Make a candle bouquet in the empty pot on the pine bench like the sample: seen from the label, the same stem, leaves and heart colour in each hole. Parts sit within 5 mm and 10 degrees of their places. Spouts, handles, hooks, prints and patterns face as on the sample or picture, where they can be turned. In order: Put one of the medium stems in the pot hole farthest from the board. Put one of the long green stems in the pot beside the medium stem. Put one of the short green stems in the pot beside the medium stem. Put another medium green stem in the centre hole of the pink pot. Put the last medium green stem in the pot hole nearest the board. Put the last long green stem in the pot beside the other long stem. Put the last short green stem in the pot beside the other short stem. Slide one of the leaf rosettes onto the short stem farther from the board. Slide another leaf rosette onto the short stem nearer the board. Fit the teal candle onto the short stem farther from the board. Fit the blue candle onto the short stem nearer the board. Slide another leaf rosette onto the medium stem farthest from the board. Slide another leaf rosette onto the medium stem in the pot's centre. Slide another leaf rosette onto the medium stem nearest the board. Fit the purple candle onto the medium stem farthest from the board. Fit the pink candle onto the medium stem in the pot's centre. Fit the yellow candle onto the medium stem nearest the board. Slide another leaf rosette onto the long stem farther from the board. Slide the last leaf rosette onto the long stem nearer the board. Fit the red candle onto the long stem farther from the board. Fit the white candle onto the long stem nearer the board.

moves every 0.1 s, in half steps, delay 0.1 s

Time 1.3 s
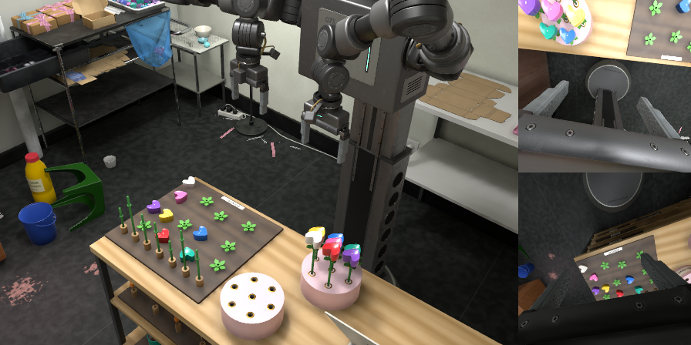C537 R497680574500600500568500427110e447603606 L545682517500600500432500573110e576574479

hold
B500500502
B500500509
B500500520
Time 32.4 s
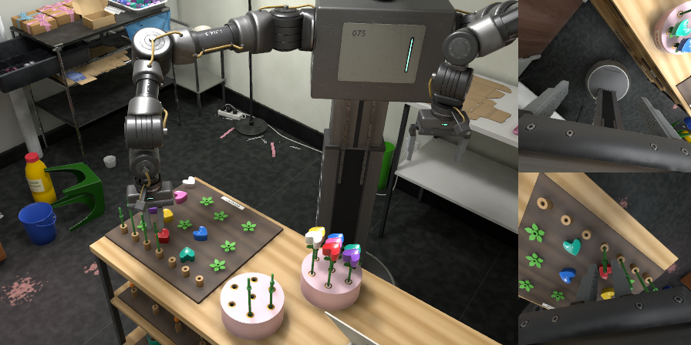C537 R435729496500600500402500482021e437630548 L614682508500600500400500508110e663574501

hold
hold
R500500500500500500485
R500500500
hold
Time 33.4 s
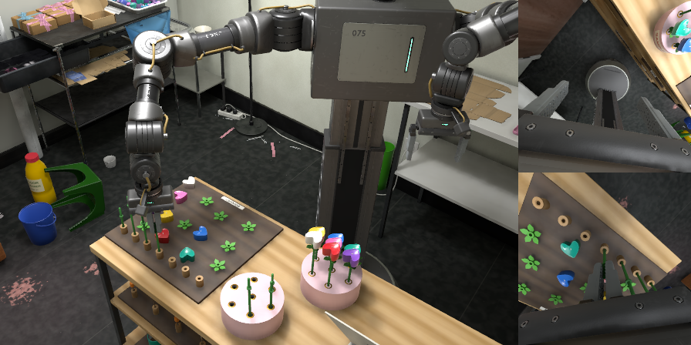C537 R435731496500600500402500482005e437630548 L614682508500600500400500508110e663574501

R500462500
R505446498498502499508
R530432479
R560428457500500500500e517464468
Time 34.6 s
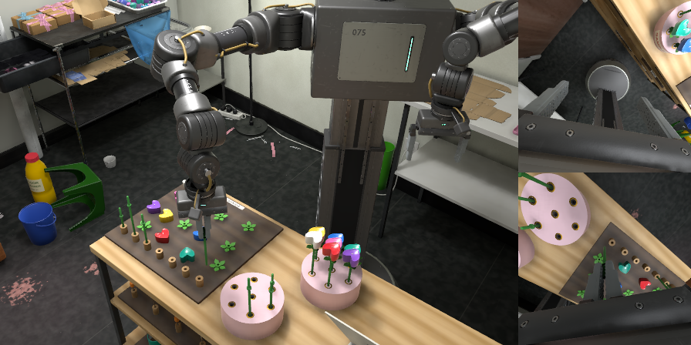C537 R477710465500600500402500483005e462620517 L613682508500600500400500508110e662574501

R609504420
R592514435
R560522457
R533526476
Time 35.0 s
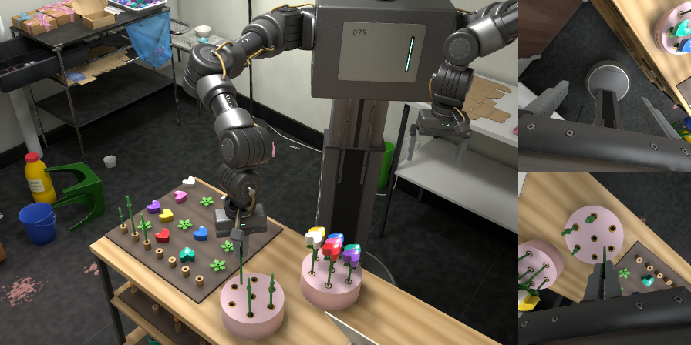C537 R497711451500600500402500482005e480623505 L614682508500600500400500508110e662574501

R510518491
hold
hold
hold
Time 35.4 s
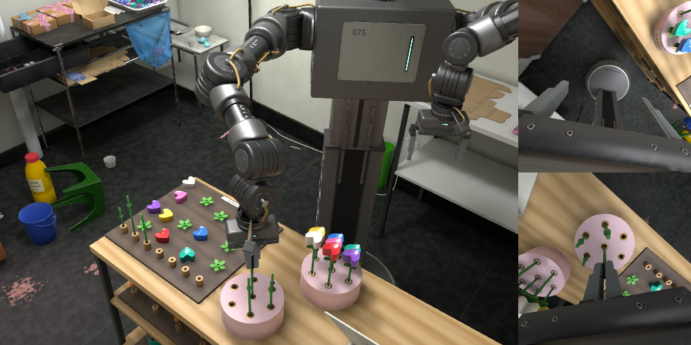C537 R500714449500600500402500482005e483625504 L613682508500600500400500508110e662574501

hold
R499506502
R499514502
R499524502
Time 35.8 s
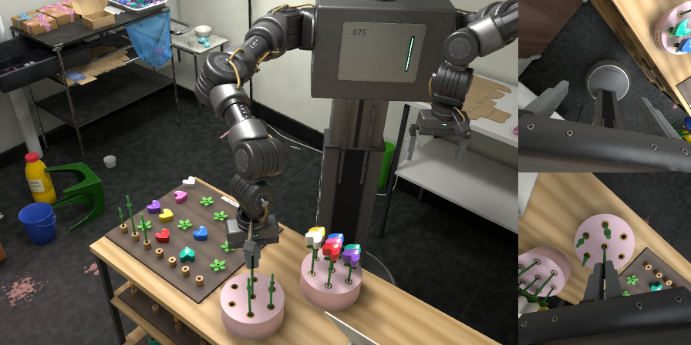C537 R500715449500600500402500482005e482626504 L614682508500600500400500508110e662574501

R500530500
R500540500
R500548500
R500544500
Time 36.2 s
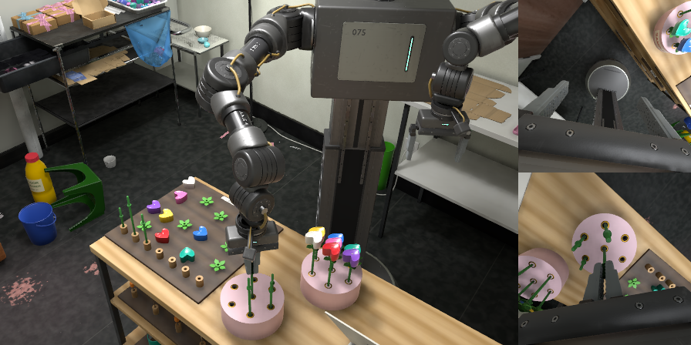C537 R500721449500600500402500482005e484630503 L614682508500600500400500508110e662574501

R500530500
R500514500
hold
hold
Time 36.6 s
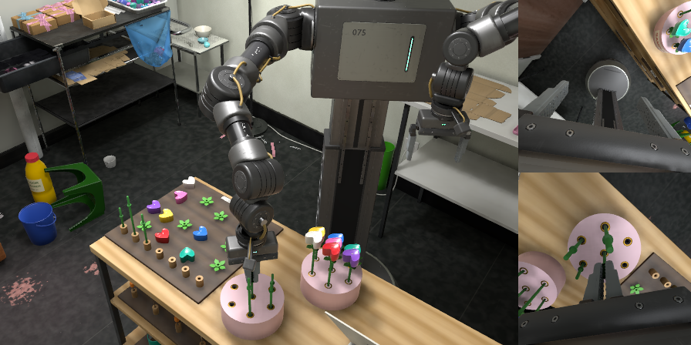C537 R500727449500600500402500482005e484633503 L614682508500600500400500508110e662574501

R500502500500500500517
hold
hold
hold
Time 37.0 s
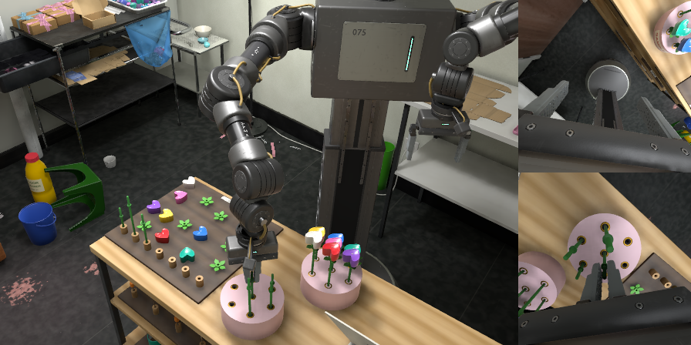C537 R500727449500600500402500482022e484633503 L614682508500600500400500508110e662574501

R501498503
hold
hold
hold
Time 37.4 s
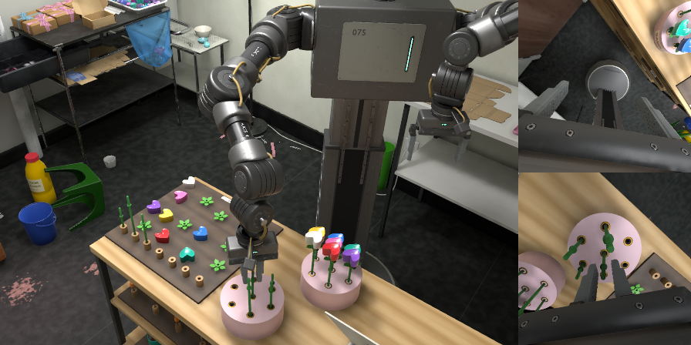C537 R500727449500600500402500482022e484633503 L614682508500600500400500508110e662574501

hold
hold
R500498500
R500490500
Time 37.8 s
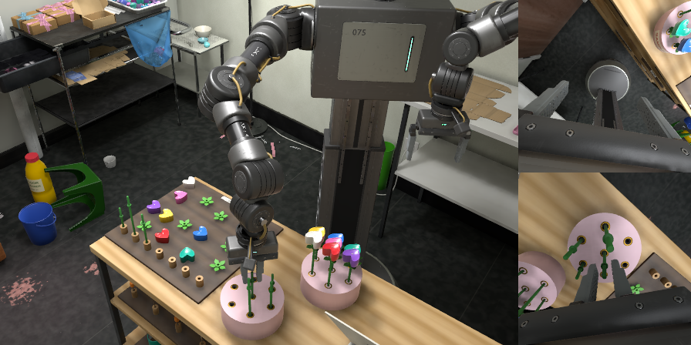C537 R500727449500600500402500482022e484633503 L614682508500600500400500508110e662574501

R500480500
R500462500
R497448503
R472438521500502500500
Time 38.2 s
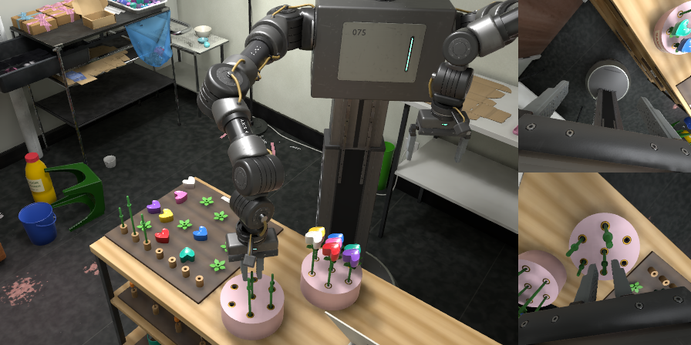C537 R500722449500600500402500482022e483629504 L614682508500600500400500508110e662574501

R442440544500506500500e428454541
R409458568500508500500e401460562
R389478581500510500500
R381496589503512499500
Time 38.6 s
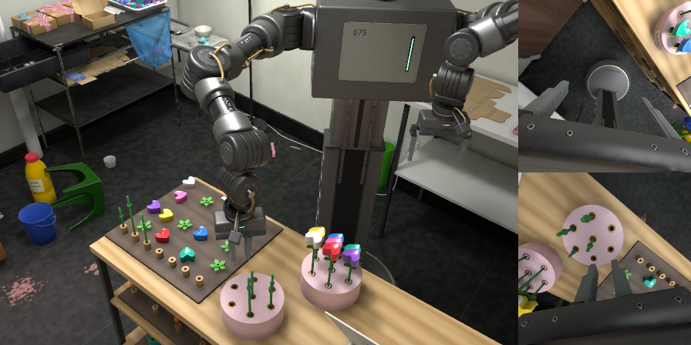C537 R487712458500600499401499486022e465622514 L614682508500600500400500508110e663574501

R380500588503514499500
R381506589502512501500
R384508588500512500500
R383508590500512500500
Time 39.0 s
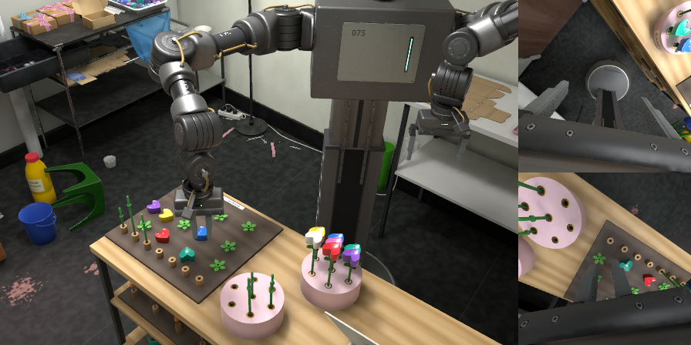C537 R464712475500600500400500494022e447622532 L614682508500600500400500508110e663574501

R383508590500512500500
R381510589500512500500
R385514586500512500500e457508588
R397522578502512501500e468508571
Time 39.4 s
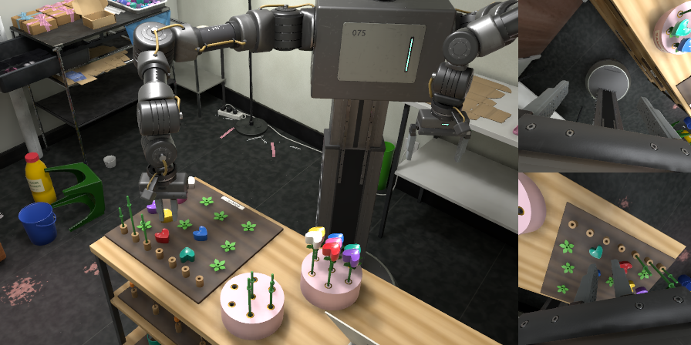C537 R441714492500600500400500503022e436624551 L614682508500600500400500508110e663574501

R416528562502508501500e478510551
R445530541
R470530523500502500500
R488518508499502502500
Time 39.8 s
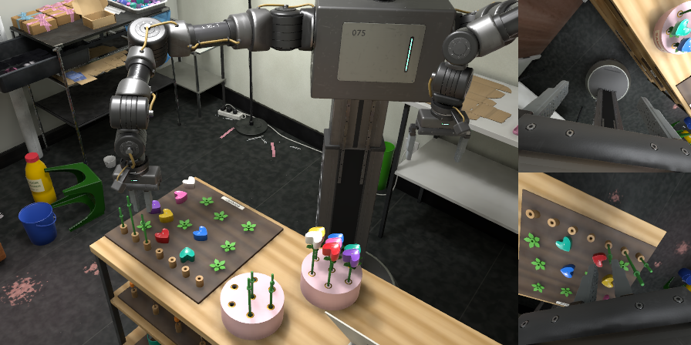C537 R427719503501600500400500507022e433626558 L614682508500600500400500508110e663574501

hold
hold
hold
hold
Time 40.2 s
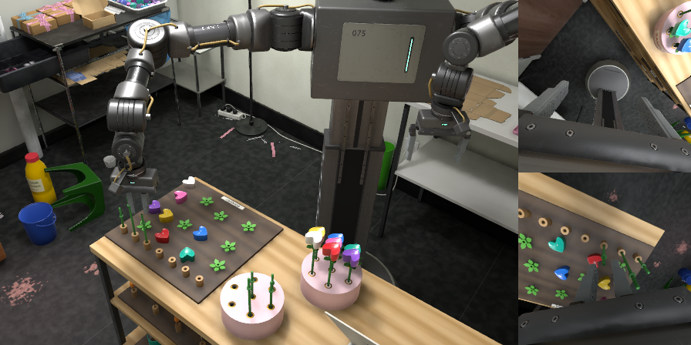C537 R425721504500600500400500508022e433627559 L614682508500600500400500508110e663574501

R503516499
R503532499
R502544501
R500544500
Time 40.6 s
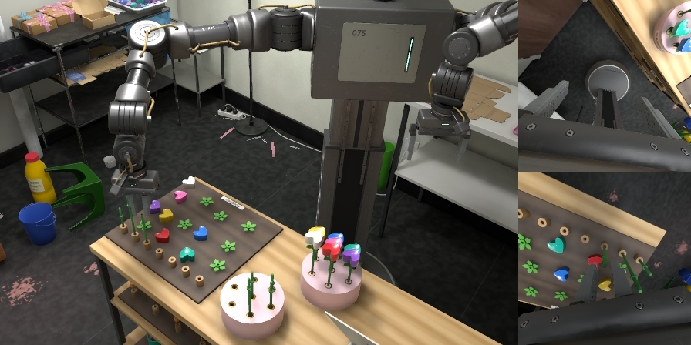C537 R425725504500600500400500508022e433629557 L614682508500600500400500508110e663574501

R500532500
R500518500
hold
hold
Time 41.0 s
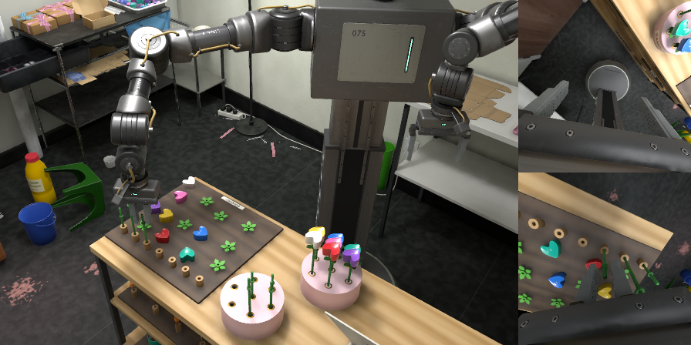C537 R425731504500600500400500508022e434631556 L614682508500600500400500508110e663574501

hold
R501500503500500500484
hold
R500500500
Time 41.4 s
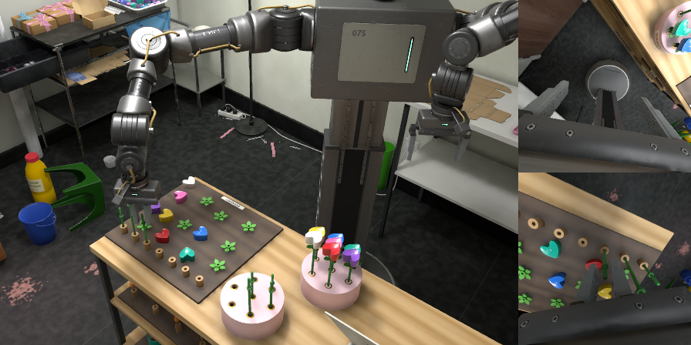C537 R425731504500600500400500508007e434631556 L614682508500600500400500508110e663574501

R500498500
hold
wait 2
R500492500
R500480500
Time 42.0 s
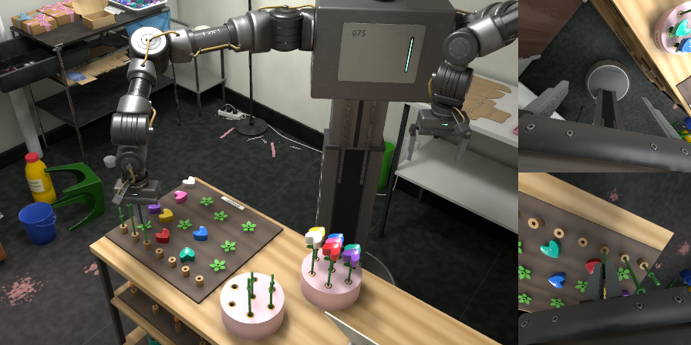C537 R425731504500600500400500508005e434630556 L614682508500600500400500508110e663574501

R500462500
R506446496
R528432479
R558428456
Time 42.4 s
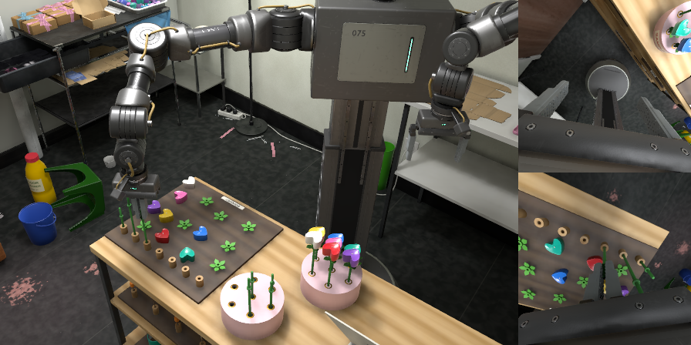C537 R426723503500600500400500508005e433627558 L614682508500600500400500508110e663574501

R589440432
R607458417e534472423
R618476413
R619482409
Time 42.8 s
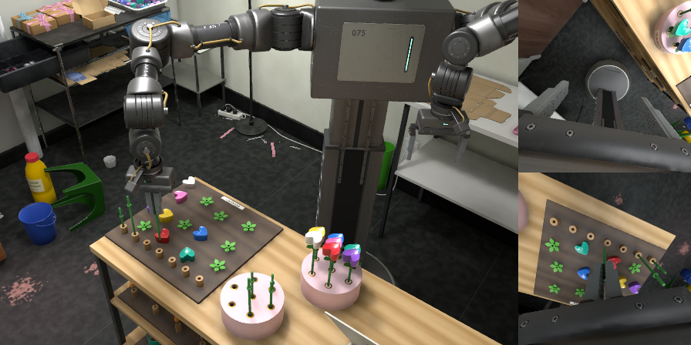C537 R443712490500600500400500508005e439622544 L614682508500600500400500508110e663574501

R618490413
R621488410e576480399
R619492411e583480404
R616494412e590488408
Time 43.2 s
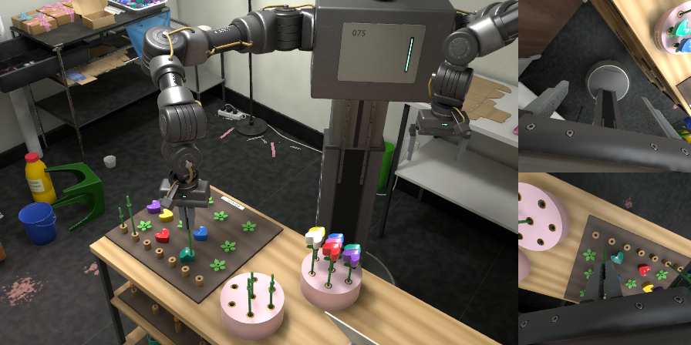C537 R467710473500600500400500508005e454619525 L613682508500600500400500508110e662574501

R603506422e584506421
R588514435e577512436
R558522456
R533524476
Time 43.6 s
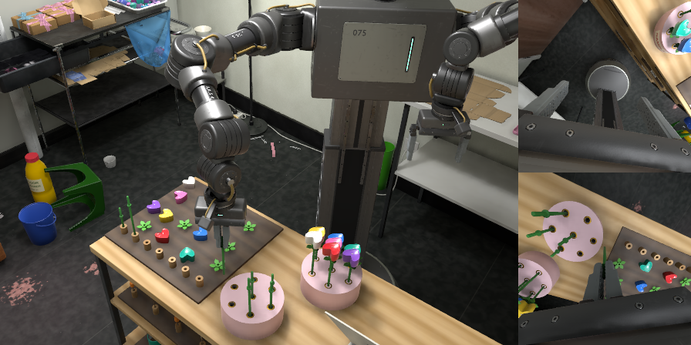C537 R486711458500600500400500508005e469621511 L614682508500600500400500508110e663574501

R512518492
hold
hold
hold
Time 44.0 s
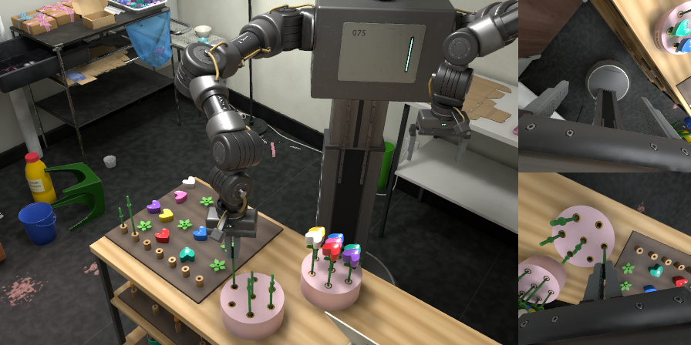C537 R489714457500600500400500508005e471622510 L614682508500600500400500508110e663574501

hold
R500506500
R500514500
R499522502
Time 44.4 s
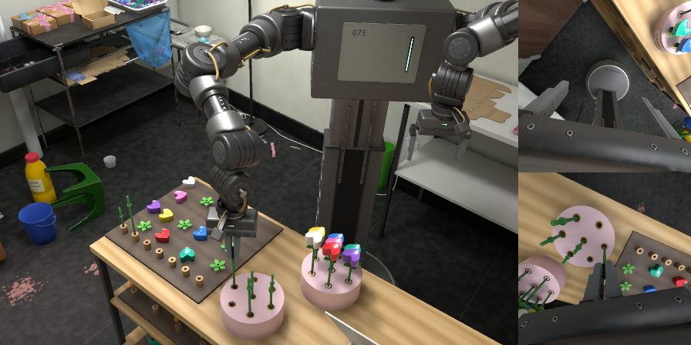C537 R489715456500600500400500508005e471623510 L614682508500600500400500508110e663574501

R501528503
R502540501
R501550498
R500546500
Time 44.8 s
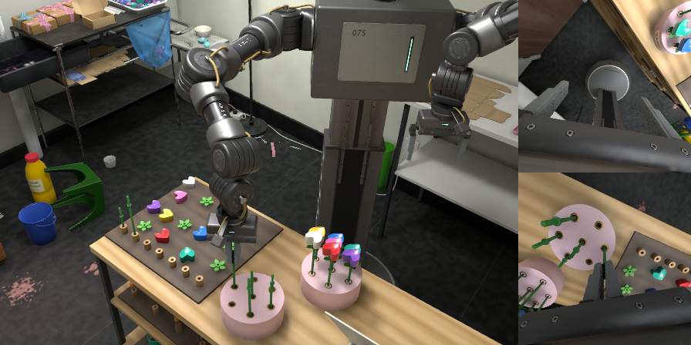C537 R489721457500600500400500508005e472628509 L614682508500600500400500508110e663574501

R500530500
R499514502
hold
hold
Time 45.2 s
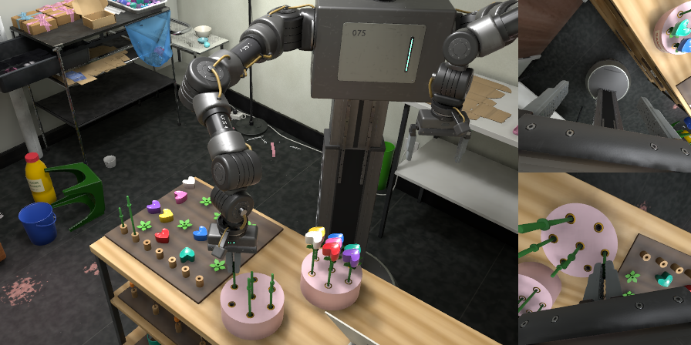C537 R489727456500600500400500508005e472630509 L614682508500600500400500508110e663574501

R500500500
hold
hold
R500500500500500500517
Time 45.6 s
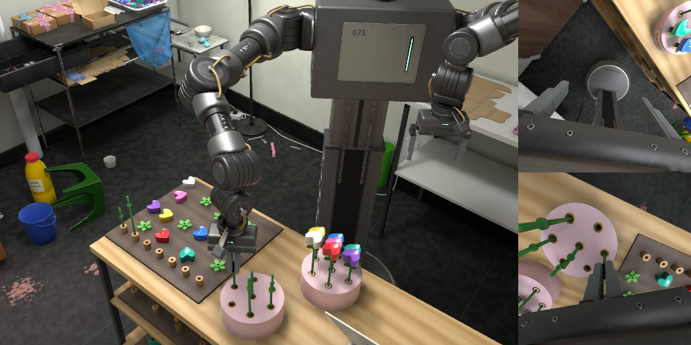C537 R489727457500600500400500508005e473630509 L614682508500600500400500508110e663574501

hold
hold
hold
hold
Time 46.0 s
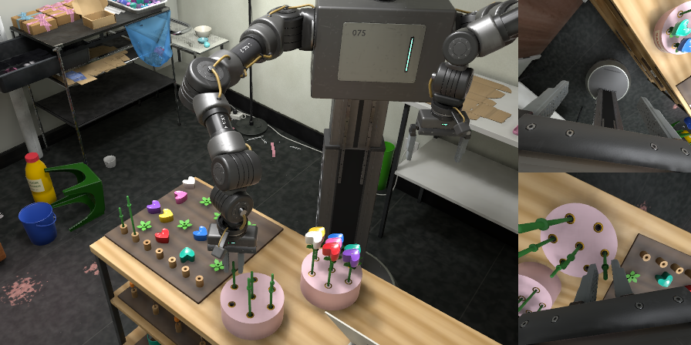C537 R489727457500600500400500508022e473630509 L614682508500600500400500508110e663574501

hold
hold
R500490500
R500480500
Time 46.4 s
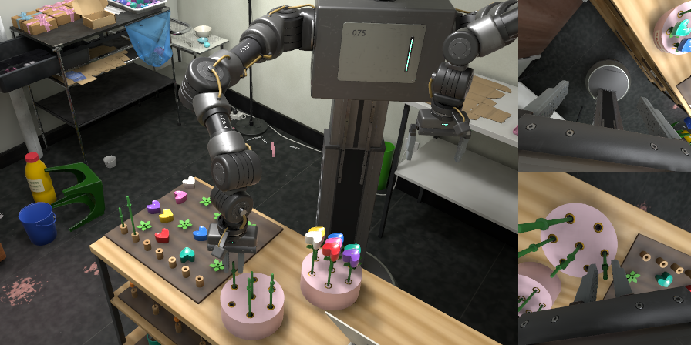C537 R489727457500600500400500508022e473630509 L614682508500600500400500508110e663574501

R500460500
R496446505
R472436521
R444434545
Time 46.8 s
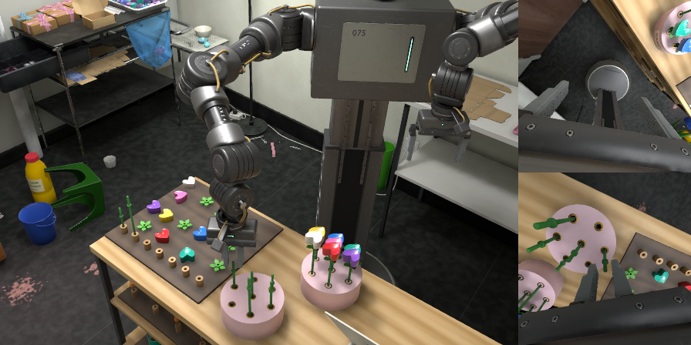C537 R488719457500600500400500508022e469624511 L614682508500600500400500508110e663574501

R412446566
R393464581
R383482590501500498500e412480592
R383490590
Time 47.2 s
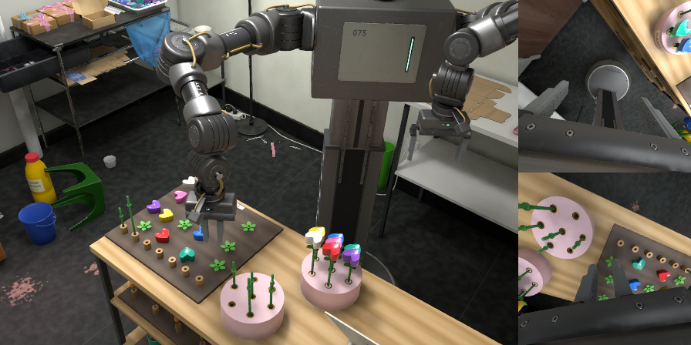C537 R471709470500600500400500508022e452618527 L614682508500600500400500508110e663574501

R384492588
R384494588
R384494588
R383494590
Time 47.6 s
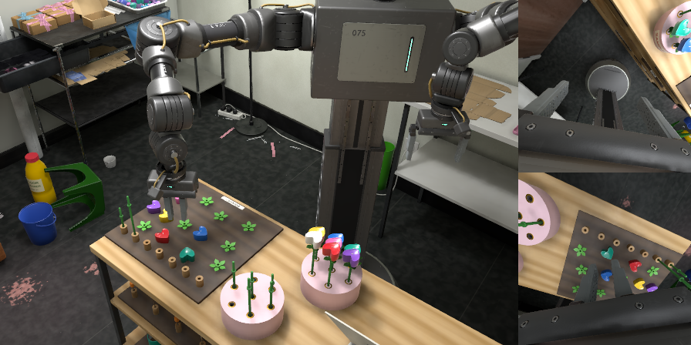C537 R448708487501600500400501508022e439618546 L614682508500600500400500508110e663574501

R383498590
R386502589
R398510578
R417518564
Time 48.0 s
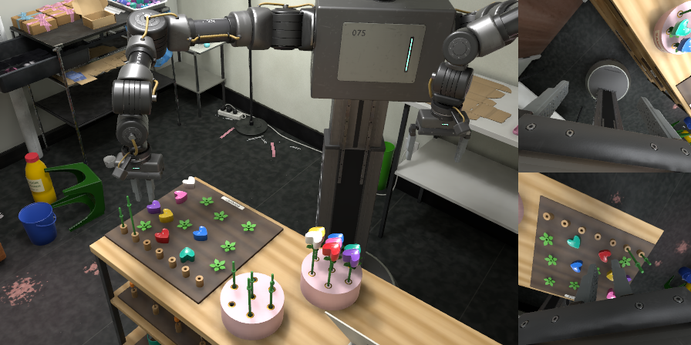C537 R425708504501600500400501508022e432621563 L613682508500600500400500508110e663574501

R445524543
R469526524
R488518508
hold
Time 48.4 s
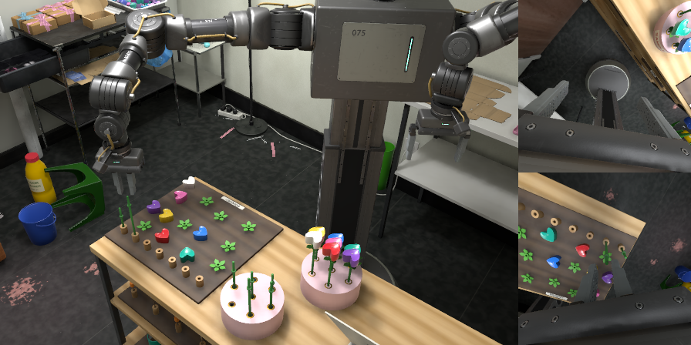C537 R415712512501600500400501508022e430624567 L614682508500600500400500508110e663574501

hold
hold
hold
hold
R501514498
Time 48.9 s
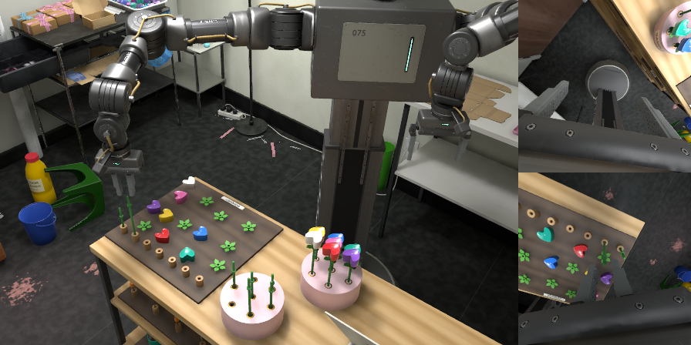C537 R415713512500600500400500508022e430624567 L614682508500600500400500508110e663574501

R503530499
R502544501
R500544500
R499532502
